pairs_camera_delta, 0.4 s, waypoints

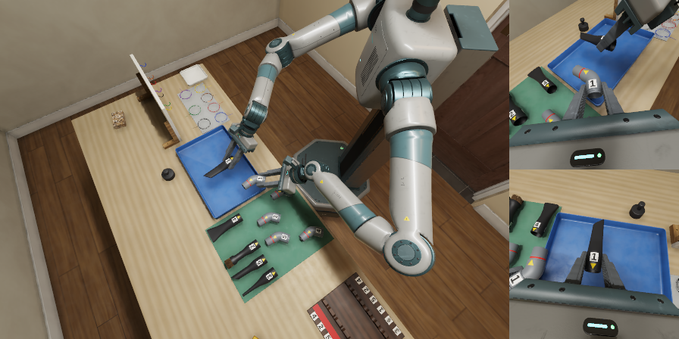R -111 -30 1006, -45 68 57, -57 -72 40, 36. L 28 45 970, -71 14 69, 21 -89 40, 36. Camera 995, -1 -43 -90

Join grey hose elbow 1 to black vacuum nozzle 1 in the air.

R: position x=-39 y=-19 z=-3 rotation rx=-2.4 ry=-3.8 rz=-5.8 grip=-10 | L: position x=-46 y=-96 z=+37 rotation rx=+0.0 ry=-0.8 rz=-2.1 grip=-10
